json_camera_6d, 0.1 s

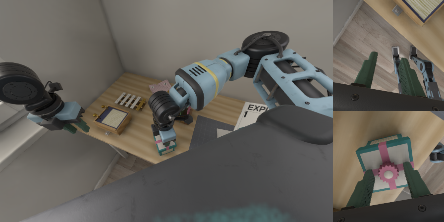R -9 116 476, 0 61 79, 34 75 -57, 48. L -317 66 404, 1 60 80, 99 -9 6, 36. Base. Head -22 53. Camera 1363, 0 -61 -80
{"right": {"position": [-0.009, 0.116, 0.476], "rotation": [0.940, -0.267, 0.212, 0.341, 0.745, -0.573], "gripper": 0.048}, "left": {"position": [-0.317, 0.066, 0.404], "rotation": [-0.111, -0.793, 0.599, 0.994, -0.092, 0.062], "gripper": 0.036}, "base": [0.000, 0.000, 0.000], "head": [-0.379, 0.919]}

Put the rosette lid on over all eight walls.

{"right": {"position": [-0.009, 0.112, 0.471], "rotation": [0.940, -0.267, 0.211, 0.341, 0.745, -0.573], "gripper": 0.048}, "left": {"position": [-0.317, 0.067, 0.404], "rotation": [-0.111, -0.793, 0.599, 0.994, -0.092, 0.062], "gripper": 0.036}, "base": [0.000, 0.000, 0.000], "head": [-0.377, 0.917]}
